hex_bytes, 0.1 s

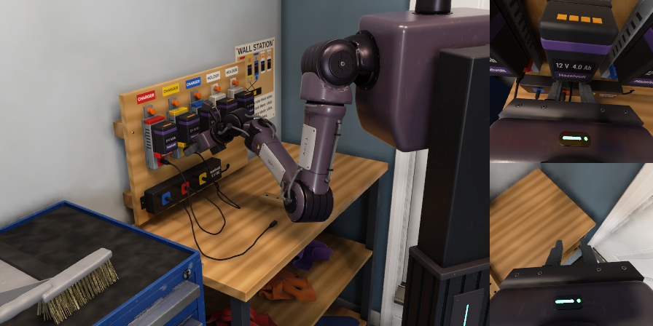R 461 500 1573, -19 76 62, 95 -1 30, 34. L -171 510 1374, -69 55 47, 57 1 82, 31. Base. Camera 719, -1 37 93, 100 3 0

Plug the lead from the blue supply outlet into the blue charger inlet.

800800800800800800B047F4807752800800800B90800800800
